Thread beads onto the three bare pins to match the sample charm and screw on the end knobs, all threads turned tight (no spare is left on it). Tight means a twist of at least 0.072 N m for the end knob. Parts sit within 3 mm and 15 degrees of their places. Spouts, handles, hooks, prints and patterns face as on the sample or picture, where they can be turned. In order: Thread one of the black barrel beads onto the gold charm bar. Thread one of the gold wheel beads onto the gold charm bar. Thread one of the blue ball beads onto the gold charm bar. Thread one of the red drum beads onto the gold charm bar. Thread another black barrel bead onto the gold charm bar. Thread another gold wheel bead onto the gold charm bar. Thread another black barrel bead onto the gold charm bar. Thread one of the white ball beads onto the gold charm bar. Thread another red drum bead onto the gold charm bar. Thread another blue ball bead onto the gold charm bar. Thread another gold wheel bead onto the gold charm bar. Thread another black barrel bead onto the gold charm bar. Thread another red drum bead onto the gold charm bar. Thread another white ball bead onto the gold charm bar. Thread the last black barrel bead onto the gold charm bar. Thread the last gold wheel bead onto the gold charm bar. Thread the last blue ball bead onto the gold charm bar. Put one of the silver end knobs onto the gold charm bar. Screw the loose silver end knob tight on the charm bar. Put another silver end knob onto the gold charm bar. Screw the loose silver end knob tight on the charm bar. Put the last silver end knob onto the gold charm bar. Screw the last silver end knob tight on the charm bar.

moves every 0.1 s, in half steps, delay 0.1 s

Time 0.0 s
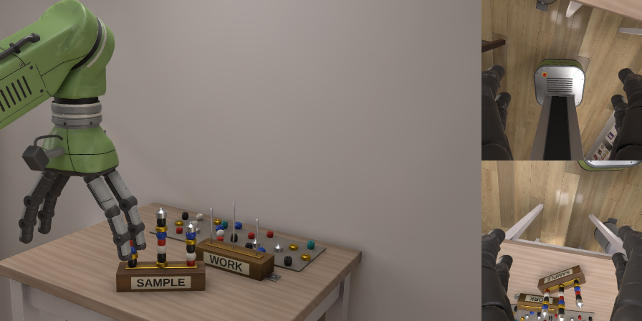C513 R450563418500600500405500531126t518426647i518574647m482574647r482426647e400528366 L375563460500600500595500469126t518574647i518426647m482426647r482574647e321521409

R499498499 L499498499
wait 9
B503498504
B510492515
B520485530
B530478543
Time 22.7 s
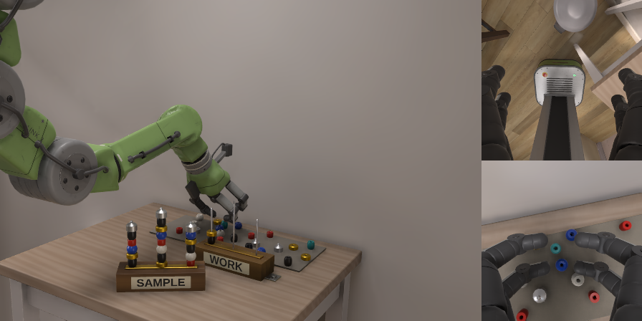C513 R494594536537583542576500435027t518479631i518521631m482521630r482478630e433547442 L359563510500600500598500519126t518574647i518426647m482426647r482574647e336521439

hold
R499510499
R499520499
R500522497
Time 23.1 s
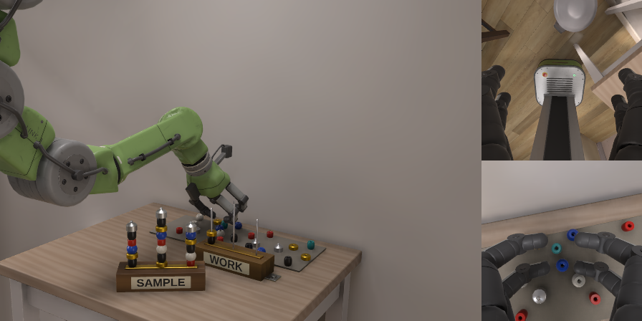C513 R494595536537583543576500435027t518479631i518521631m482521630r482478630e433547442 L359563510500600500598500519126t518574647i518426647m482426647r482574647e336521439

R500520497t500503500i500497500m500498500r500502500
R497516497t500505500i500495500m500495500r500505500
R497508497i500495500
Rt500503500i500495500m500495500r500505500
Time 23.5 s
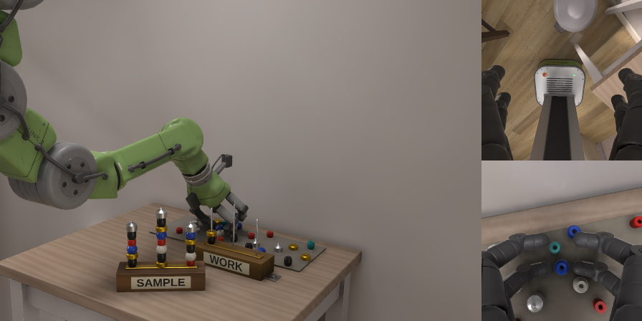C513 R494600536537583543576500435022t518481631i518519631m482520630r482480630e433548442 L359563510500600500598500519126t518574647i518426647m482426647r482574647e336521439

Rt500503500i500495500m500495500r500505500
Ri500495500m500495500r500505500
Rt500503500i500495500m500498500r500502500
Rt500504500i500495500m500501500r500499500
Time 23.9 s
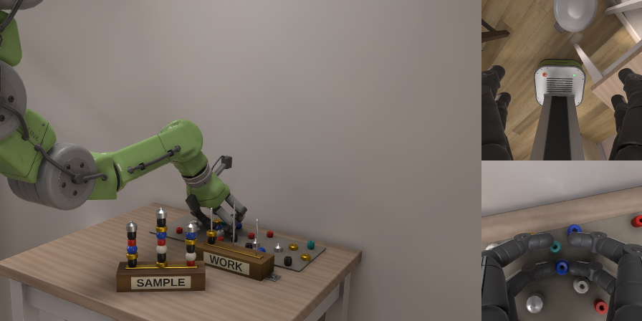C513 R494601536537583543576500435012t518485631i518513631m482515631r482485631e433548442 L359563510500600500598500519126t518574647i518426647m482426647r482574647e336521439

R499500499t500504500i500495500
Rt500504500i500495500
Rt500504500i500495500
Rt500504500
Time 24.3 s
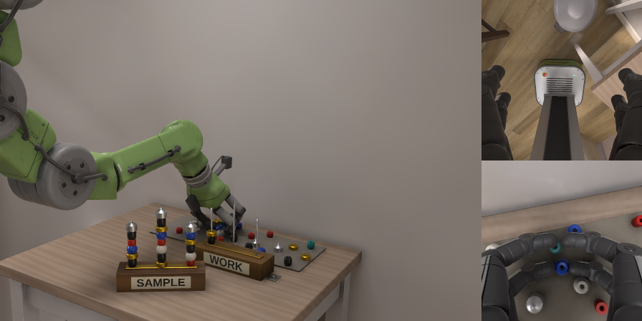C513 R494601536537583543576500435002t518490631i518507631m482516631r482484631e433548442 L359563510500600500598500519126t518574647i518426647m482426647r482574647e336521439

R499486496500502500500t500504500
R500462494500504500500t500504499
R500436483500516500500t500501498i500496497m500497498r500503498
R499422458500540500500m500496498r500504498
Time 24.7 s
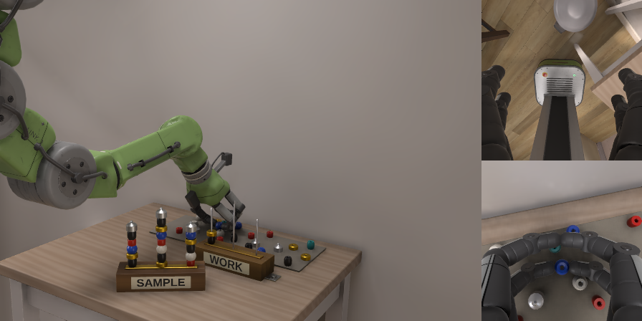C513 R494597536537583542575500434000t518493632i518506632m482516631r482484631e433548442 L359563510500600500598500519126t518574647i518426647m482426647r482574647e336521439

R499422438499560499500t500501498i500495497m500496498r500504498
R498436431499568499500m500496499r500504499
R498448428500572500500
R498456428500572500500
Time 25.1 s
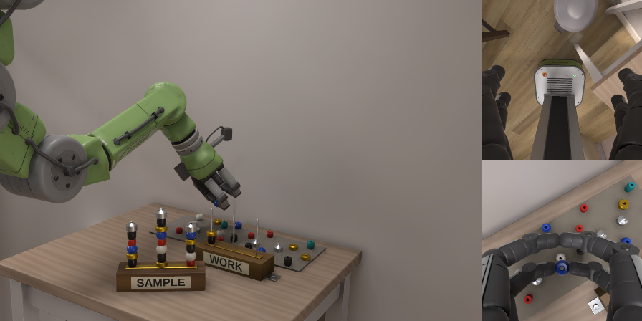C513 R495582524550583525544500410000t518492630i518505630m482515630r482485630e430545439 L359563510500600500598500519126t518574647i518426647m482426647r482574647e336521439

R496462427497572500500
R495466425497572500500
R493472429499570499500
R492480434499566499500
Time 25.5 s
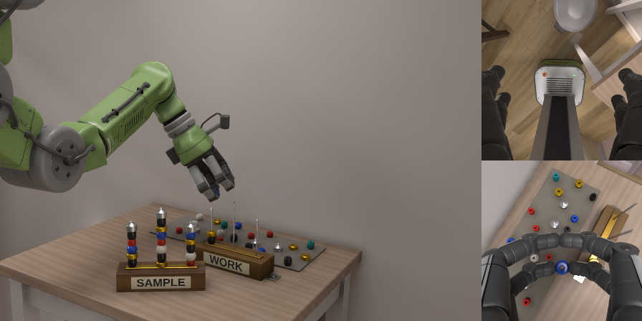C513 R494573507556583496492501400000t518492631i518504630m482514630r482485630e430541441 L359563510500600500598500519126t518574647i518426647m482426647r482574647e336521439

R494488444497556500500t500501499
R494498458497542500500i500497498
R495504473499526501500
R497504486499512501500
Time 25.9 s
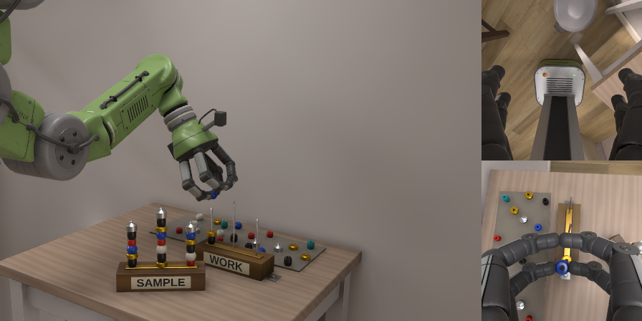C513 R493571495550583474453500412000t518492630i518504630m482514630r482485630e431537442 L359563510500600500598500519126t518574647i518426647m482426647r482574647e336521439

hold
hold
R500506497
R500512497
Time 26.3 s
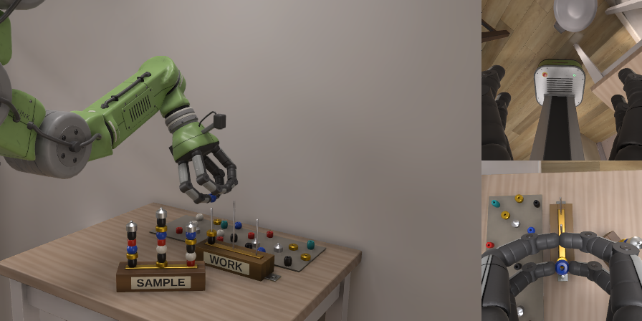C513 R493572493548583471449500414000t518492630i518504630m482514630r482485630e431537443 L359563510500600500598500519126t518574647i518426647m482426647r482574647e336521439

R500512497
R500512497
R499512499t500501499
R497514497
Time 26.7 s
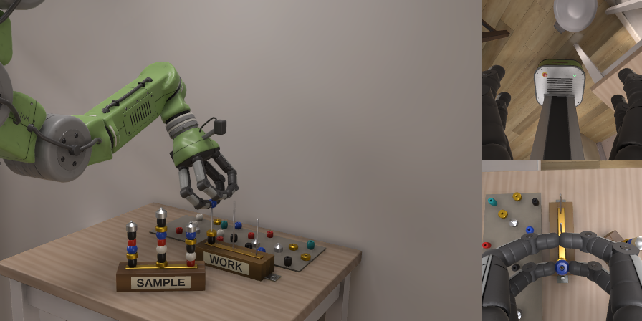C513 R493575493548583470449499414000t518492630i518504630m482514630r482485630e431538443 L359563510500600500598500519126t518574647i518426647m482426647r482574647e336521439

R497530497
R499544499i500498499m500497499r500503499
R499542499t500498499i500503499m500499499r500501499
R499530499t500492501i500511501m500503500r500497500
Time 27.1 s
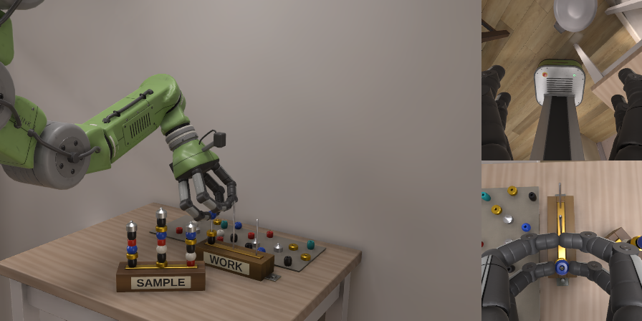C513 R493582493548583470448499414000t518491630i518504630m482514630r482485630e431541442 L359563510500600500598500519126t518574647i518426647m482426647r482574647e336521439

R499514499t500488502i500516500m500505500r500495500
Rt500490501i500514501m500505500r500495500
hold
R499498496t500499499i500503500
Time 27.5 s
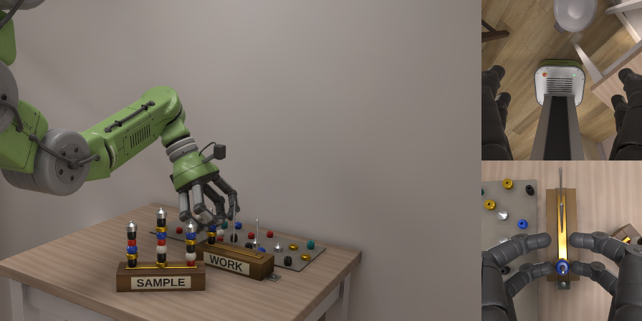C513 R493586493548583471449499414021t518481632i518518630m482518630r482481630e431543442 L359563510500600500598500519126t518574647i518426647m482426647r482574647e336521439

hold
Rt500501500
R499482499
R499454499
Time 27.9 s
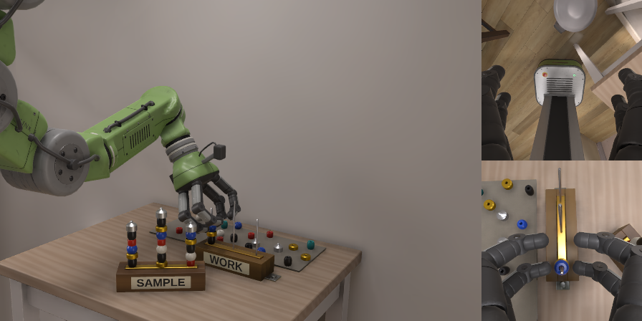C513 R493586493548583471449499414025t518480631i518520630m482520630r482480630e431543442 L359563510500600500598500519126t518574647i518426647m482426647r482574647e336521439

R485452521501494499500
R461480560500486500500
R446512587500482500500
R443538596500480500500
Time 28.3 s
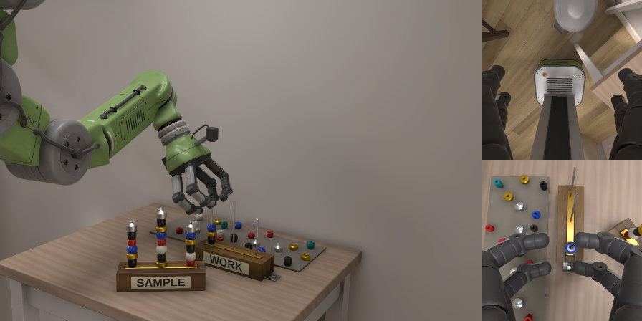C513 R488579502550583474455500411025t518480631i518520630m482520630r482480630e431540445 L359563510500600500598500519126t518574647i518426647m482426647r482574647e336521439

R447552591500480500500
R452554581501482501500
R458546566503484500500
R468534547503488500500
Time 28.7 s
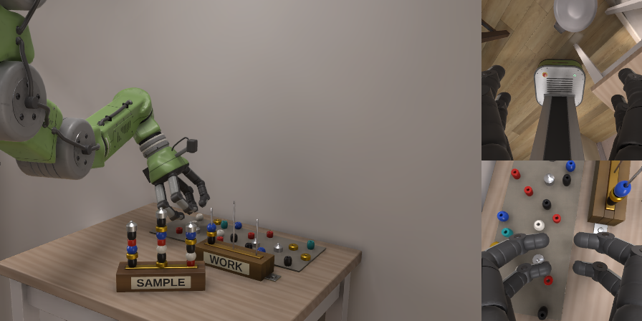C513 R477590521553582480467499406025t518480631i518520630m482520630r482480630e429542457 L359563510500600500598500519126t518574647i518426647m482426647r482574647e336521439

R481520529
R490508510
R497500500501498501500
hold
